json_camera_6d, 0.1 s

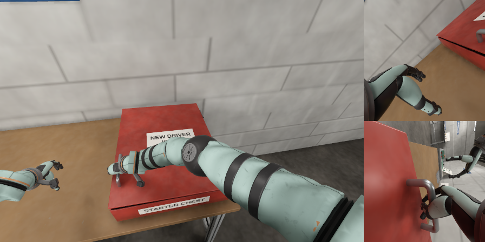R -269 210 711, -13 26 96, -98 11 -16, 0, tips 16 50 96, 16 70 105, 4 29 98. L -463 211 611, 0 66 75, 35 70 -62, 71, tips 12 3 105, 18 -81 105, 3 -81 105. Base. Head -11 40. Camera 1571, 0 -76 -65
{"right": {"position": [-0.269, 0.210, 0.711], "rotation": [0.146, 0.960, -0.239, -0.980, 0.109, -0.164], "gripper": 0.000, "thumb": [0.016, 0.050, 0.096], "index": [0.016, 0.070, 0.105], "middle": [0.004, 0.029, 0.098]}, "left": {"position": [-0.463, 0.211, 0.611], "rotation": [0.936, -0.263, 0.232, 0.351, 0.703, -0.618], "gripper": 0.071, "thumb": [0.012, 0.003, 0.105], "index": [0.018, -0.081, 0.105], "middle": [0.003, -0.081, 0.105]}, "base": [0.000, 0.000, 0.000], "head": [-0.199, 0.701]}

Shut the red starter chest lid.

{"right": {"position": [-0.269, 0.216, 0.711], "rotation": [0.161, 0.958, -0.236, -0.982, 0.131, -0.135], "gripper": 0.000, "thumb": [0.015, 0.062, 0.088], "index": [0.017, 0.041, 0.098], "middle": [0.004, 0.029, 0.098]}, "left": {"position": [-0.463, 0.211, 0.610], "rotation": [0.937, -0.263, 0.232, 0.351, 0.704, -0.618], "gripper": 0.070, "thumb": [0.012, 0.002, 0.105], "index": [0.018, -0.081, 0.105], "middle": [0.003, -0.080, 0.105]}, "base": [0.000, 0.000, 0.000], "head": [-0.199, 0.701]}
